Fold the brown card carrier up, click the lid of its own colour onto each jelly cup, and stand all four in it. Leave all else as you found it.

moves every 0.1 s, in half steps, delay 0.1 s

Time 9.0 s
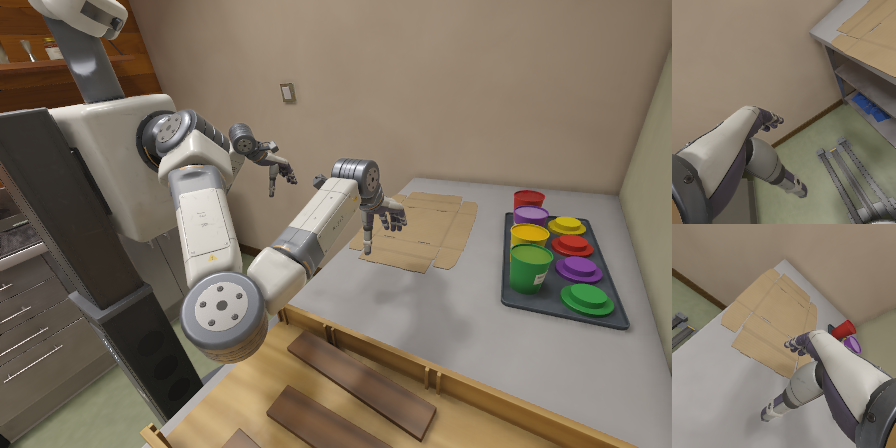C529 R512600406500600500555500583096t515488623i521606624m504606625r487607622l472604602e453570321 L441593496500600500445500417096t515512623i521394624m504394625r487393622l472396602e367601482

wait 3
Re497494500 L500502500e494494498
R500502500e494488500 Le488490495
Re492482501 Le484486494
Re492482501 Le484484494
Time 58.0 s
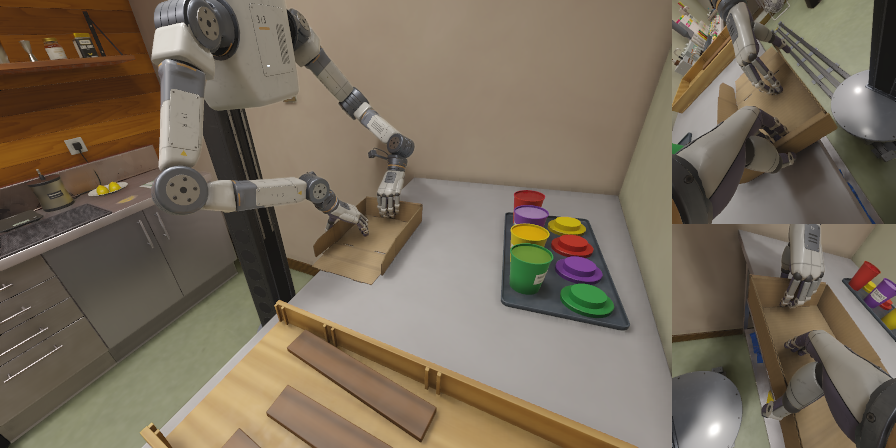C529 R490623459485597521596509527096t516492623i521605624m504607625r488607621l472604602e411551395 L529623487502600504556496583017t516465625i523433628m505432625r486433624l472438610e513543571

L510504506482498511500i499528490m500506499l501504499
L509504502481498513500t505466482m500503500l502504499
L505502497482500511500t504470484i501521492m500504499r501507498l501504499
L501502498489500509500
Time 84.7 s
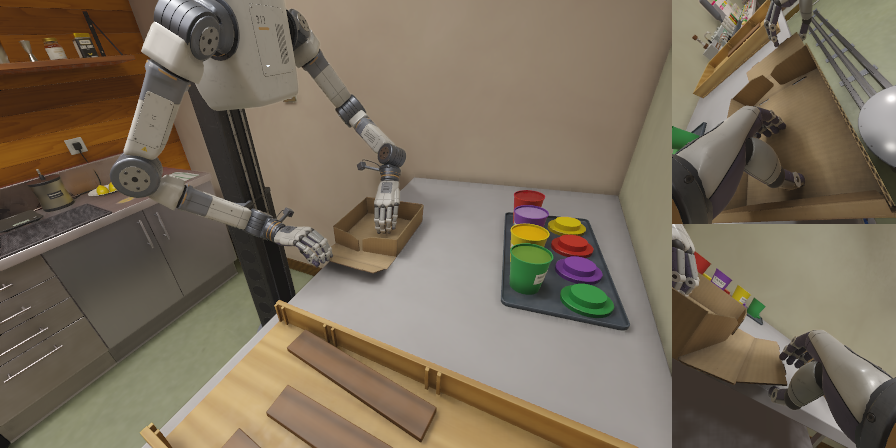C529 R473621421554577465564436458045t515516624i521577625m504577625r488578622l473580609e375545422 L523626470501600499536500593078t516500625i521407625m504407624r487406621l473406607e510549563

R526432522505500510500
R530434526508502512500
R538440533510500513500
R541446538510500513500
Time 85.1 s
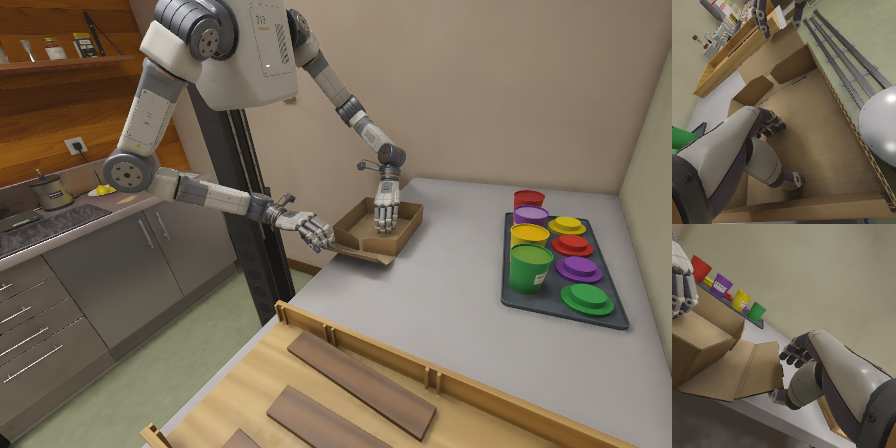C529 R477609426549581467568441455047t515515624i521577625m504577625r488578622l473580609e370542427 L523626470501600499536500593078t516500625i521408625m504407624r487406621l473406607e510549563

R547454543508500515500
R550462549510500516500t501502500
R554474554511502518500t502503500
R555484555513504519500e541530551
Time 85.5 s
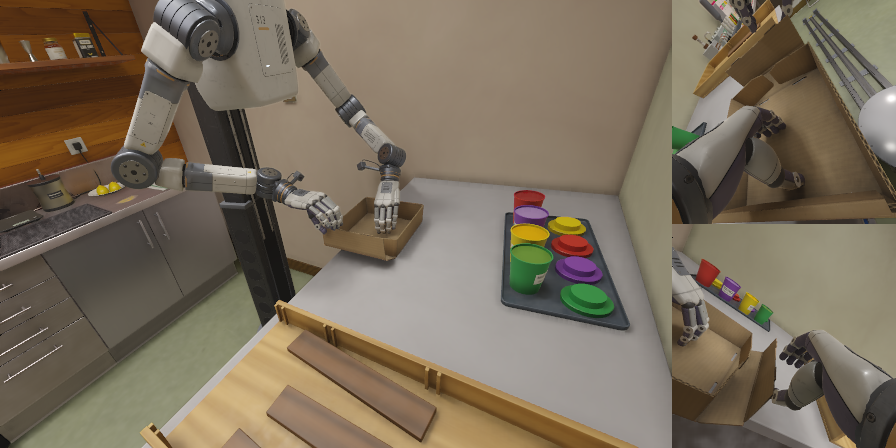C529 R484600435541587473573451452047t513515624i521577625m504577625r488578622l473580609e372545438 L523626470501600499536500593078t516500625i521408625m504407624r487406621l473406607e510549563

R554498554516510522500e557540538
R550508549517512526500t504502500e567544526
R542518537521514528500t501500500e571540519
R533522526524512531500t500499500e569536506
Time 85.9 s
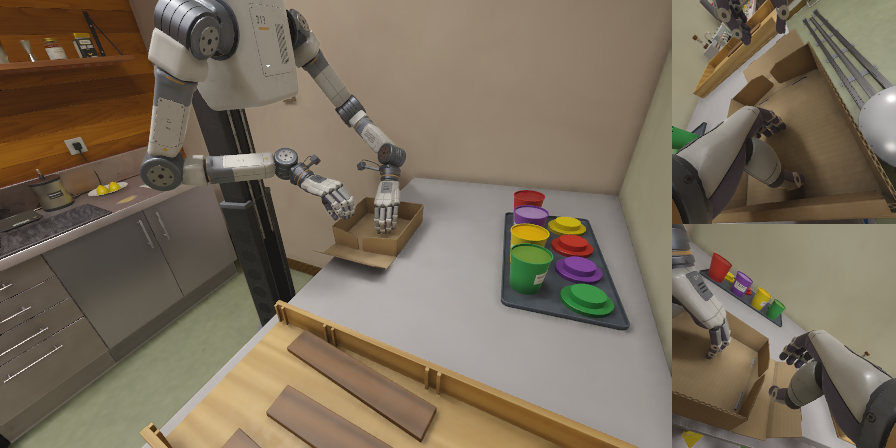C529 R492600445526594480575467443044t516518624i521577625m504577625r488578622l473580609e384553444 L523626470501600499536500593078t516500625i521408625m504407624r487406621l473406607e510549563

R524528518525508532500t499499500e563532491
R519528514525500532500t499499500e559528474
R513522506519486524500e541520443
R507516498510472513500e519508426
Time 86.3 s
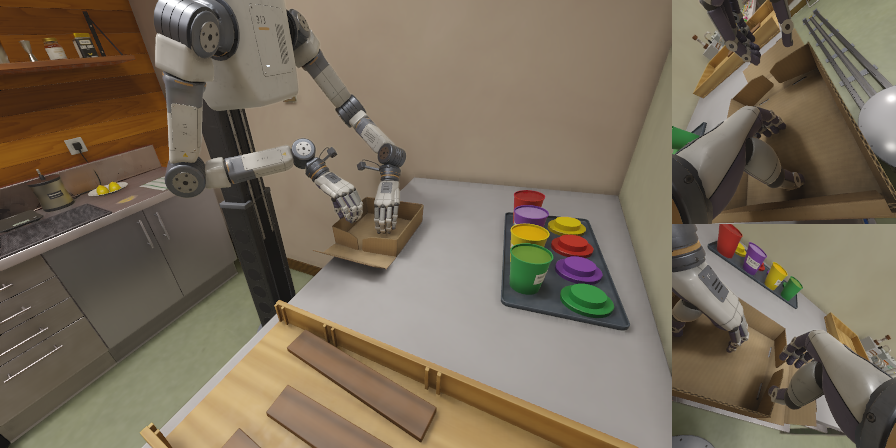C529 R495605449506600495577492437045t515517624i521577625m504577625r488578622l473580609e395558439 L523626470501600499536500593078t516500625i521407625m504407624r487406621l473406607e509549563

R502510491505464504500
R499506489501460498500
R502504489500458497500
R502504489498458496500
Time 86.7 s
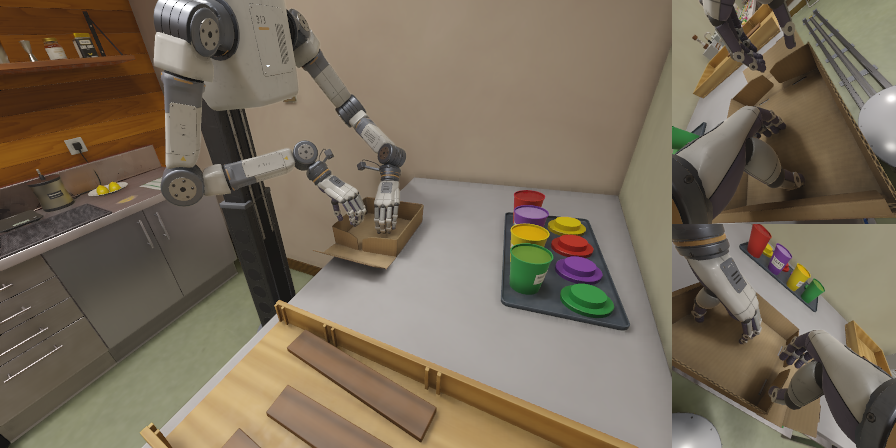C529 R495606448504600499590496457045t515517624i521577625m504577625r488578622l473580609e394557424 L523626470501600499536500593078t516500625i521407625m504407624r487406621l473406607e510549563

R505504488498458496500
R503506487500460497500
R506504487500460497500
R506506487500458497500
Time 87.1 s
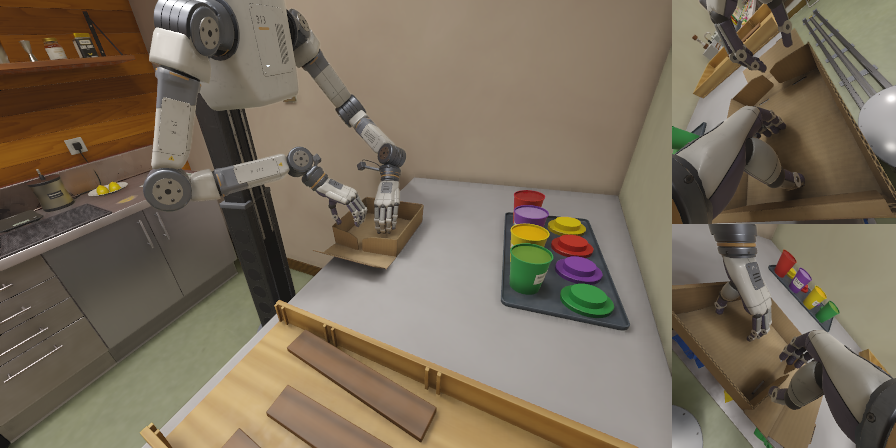C529 R495607446507600499598493484045t515517624i521577625m504577625r488578622l473580609e395553409 L523626470501600499536500593078t516500625i521407625m504407624r487406621l473406607e510549563

R508504488501458496500
R508506488501458496500
R509504489501460496500
R510504488503458497500
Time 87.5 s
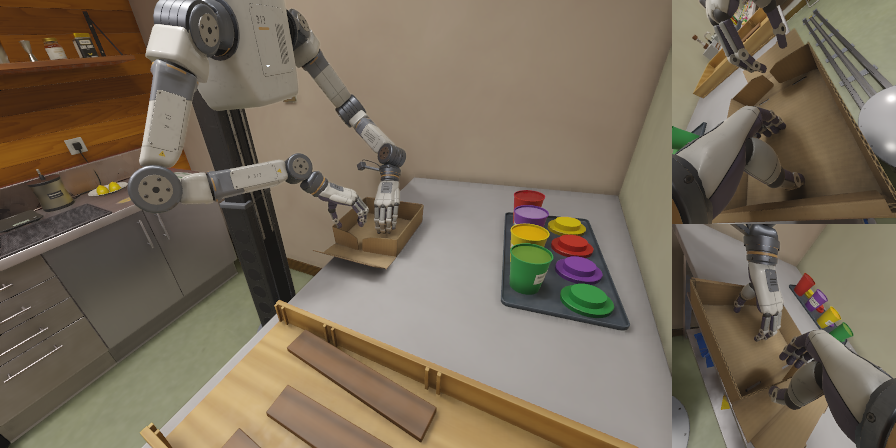C529 R495607444510599501599490511045t515517624i521577625m504577625r488578622l473580609e399547394 L523626470501600499536500593078t516500625i521408625m504407624r487406621l473406607e509549563

R510504488503458497500
R510504488504458495500
R512504489504460495500
R512504489505460497500
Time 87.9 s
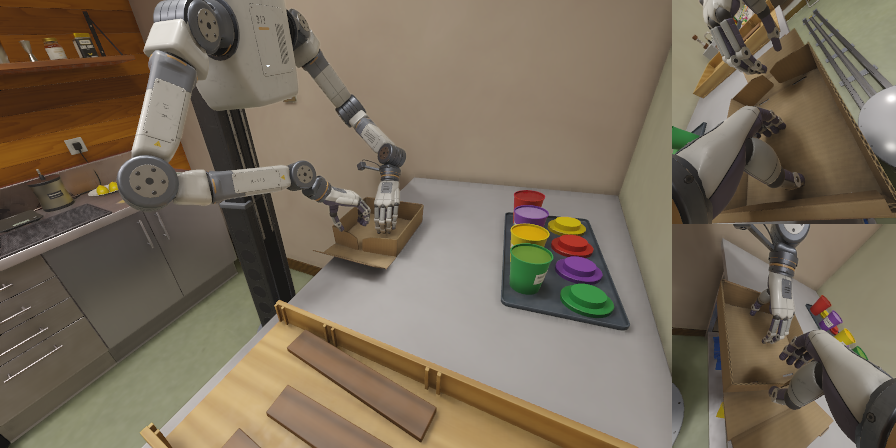C529 R496608443513599506591486538045t515517624i521577625m504577625r488578622l473580609e407540380 L523626470501600499536500593078t516500625i521407625m504407624r487406621l473406607e510549563

R512504489504460498500
R513504490503458497500
R515504492503458497500
R515504492505460497500
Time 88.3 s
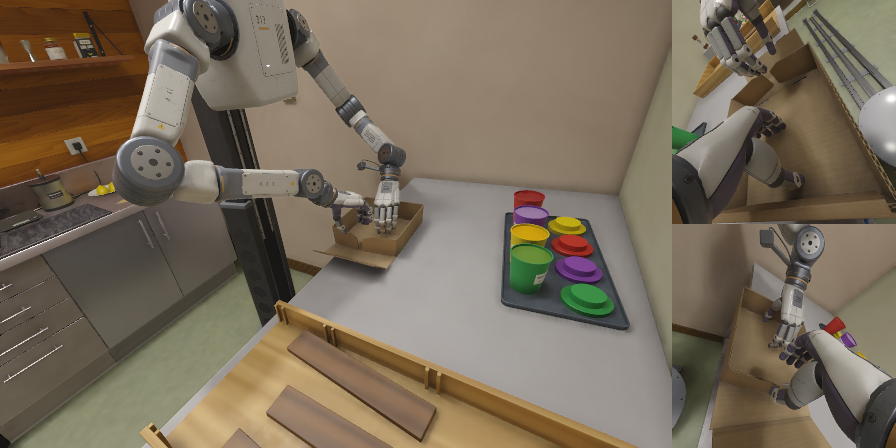C529 R497608441513599511577483561045t515517624i521577625m504577625r488578622l473580609e420530369 L523626470501600499536500593078t516500625i521408625m504407624r487406621l473406607e509549563

R514504493504464498500
R512504495504466498500
R511504494501472498500
R511504491
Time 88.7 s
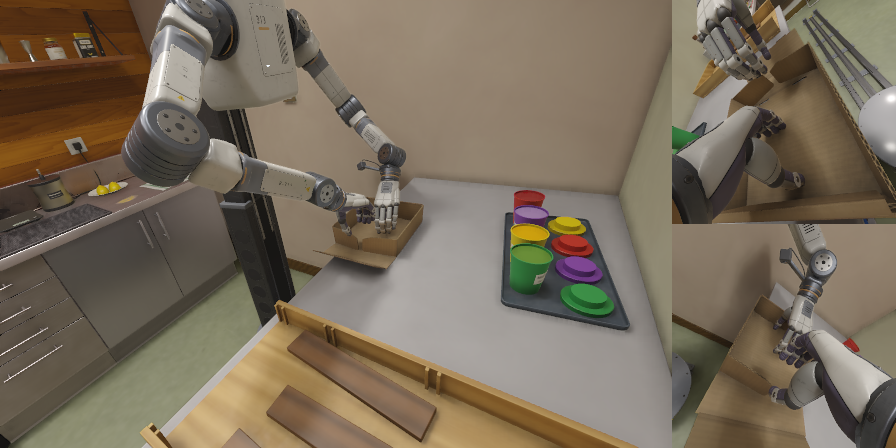C529 R499608440512598517560479577045t515517624i521577625m504577625r488578622l473580609e440517362 L523626470501600499536500593078t516500625i521408625m504407624r487406621l473406607e509549563

R507504495
R503502500
hold
hold
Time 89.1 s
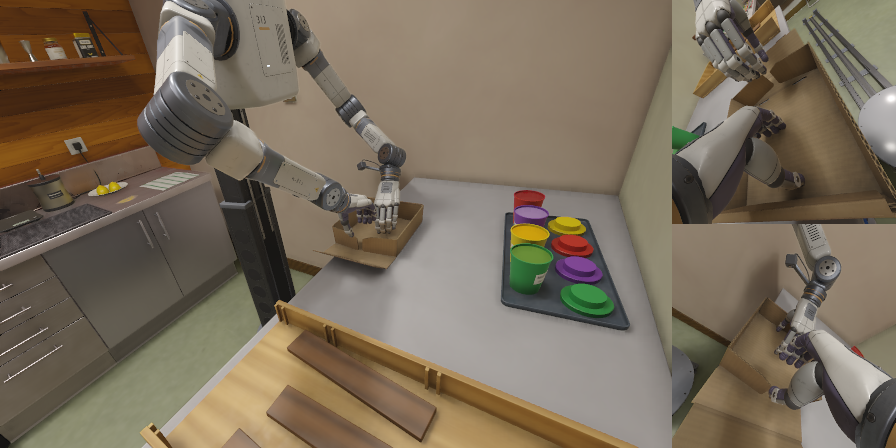C529 R499608439512598517557480580045t515517624i521577625m504577625r488578622l473580609e443514361 L523626470501600499536500593078t516500625i521408625m504407624r487406621l473406607e510549563

hold
hold
R506502502
hold
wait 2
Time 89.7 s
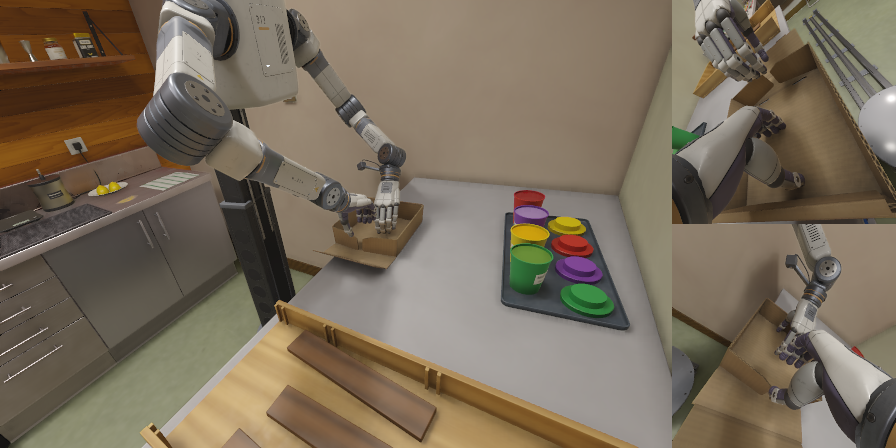C529 R499608440512598517557480580045t515517624i521577625m504577625r488578622l473580609e443515361 L523626470501600499536500593078t516500625i521407625m504407624r487406621l473406607e510549563

R504502501500512503500t500490500i500510500m500510500r500509500l500509500e458528506
R504502498500524506500t500478500i500522500m500521500r500517500l500518496
R502502491499534507500t501477500i500524500m500524501r500525500l500519494
R505502488498538506500t500481498m500519500r500519500
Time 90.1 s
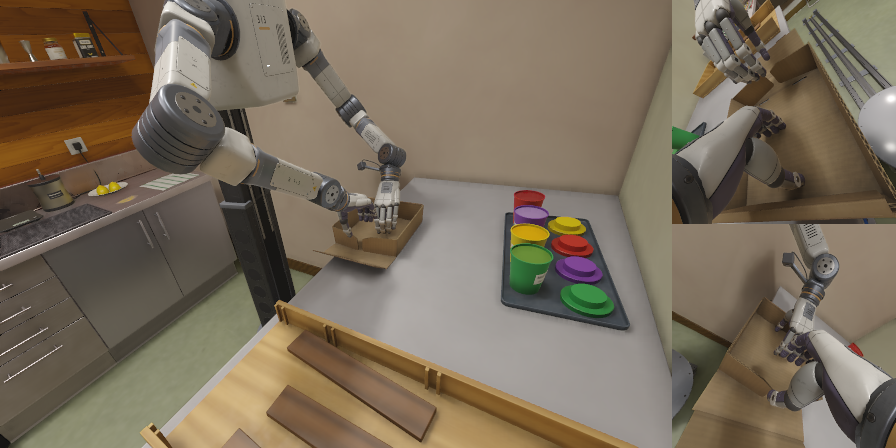C529 R499608440511598516565481574076t515501625i521593626m504592626r488591622l473593608e432522364 L523626470500600499536500593078t517500625i521407625m504407624r487406621l473406607e509549563

R505502488496540507500i500508498r500511499
R506502490496542507500i500503499l499505497
R506500490498540506500
R505502491498540506500
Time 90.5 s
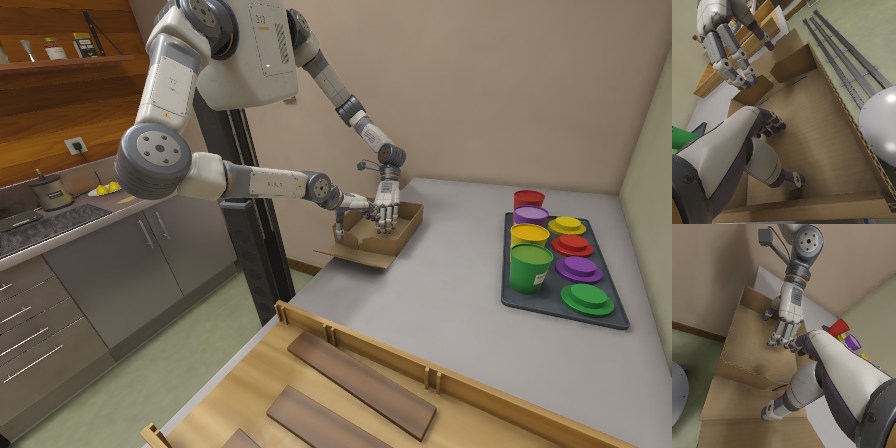C529 R499608438510599511583485555096t515488623i521604625m504606626r487606621l472601604e416532371 L523626470500600499536500593078t516500625i521408625m504407624r487406621l473406607e509549563

R505502491498540506500
R507502492499540507500
R507500492498540509500
R507500492496540507500
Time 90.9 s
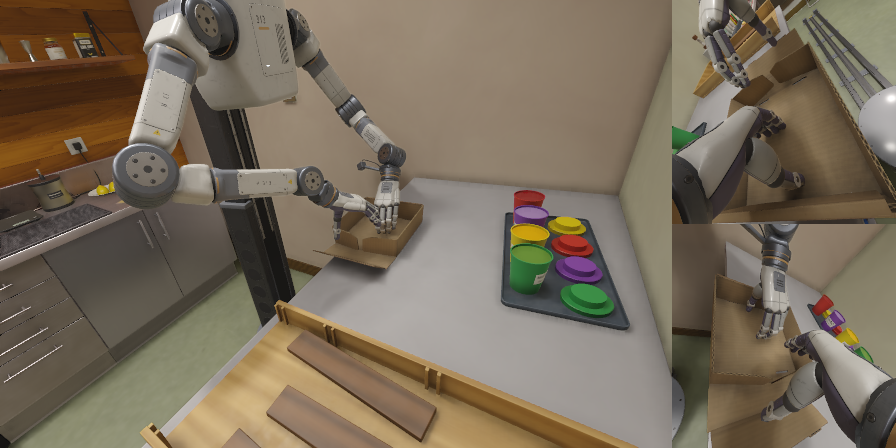C529 R499608436509599508595489531096t515488623i521606624m504606626r487606621l473601604e407539380 L523626470501600499536500593078t516500625i521408625m504407624r487406621l473406607e509549563

R504502493496540507500
R504502493498540506500
R505502491499540507500
R505502491498540509500
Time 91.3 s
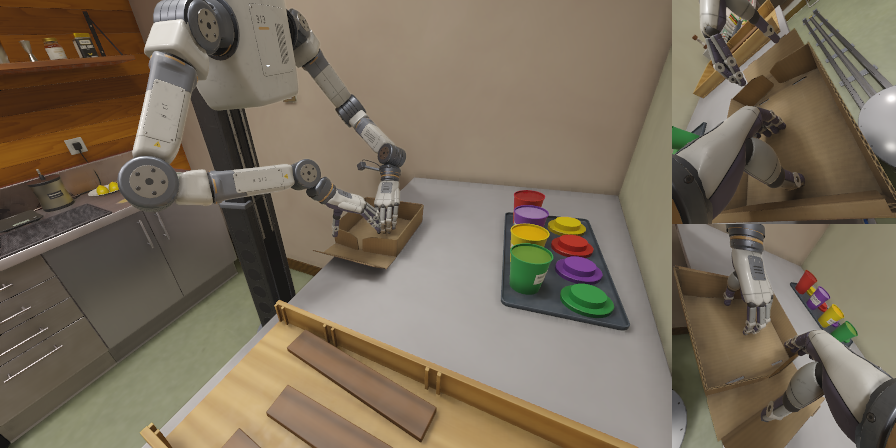C529 R499608434506600504600494504096t515488623i521606624m504606626r487606621l473601604e402546390 L523626470501600499536500593078t516500625i521408625m504407624r487406621l473406607e509549563

R505502491496540507500
R505502491496540507500
R505504491496540507500
R507506492498540509500
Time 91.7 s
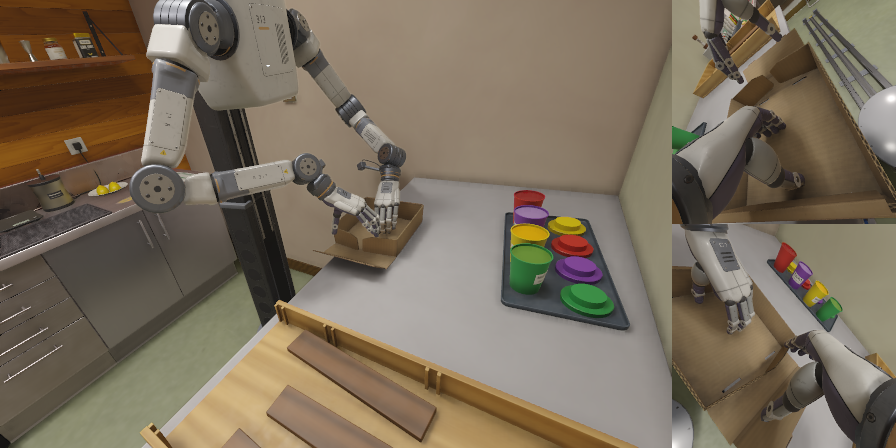C529 R498608432502600502597499478096t515488623i521606624m504606626r487606621l472601604e400551401 L523626470501600499536500593078t516500625i521407625m504407624r487406621l473406607e509549563

R507518492498538506500
R507538495499534504500
R507558498499528502500
R513570503497524500500
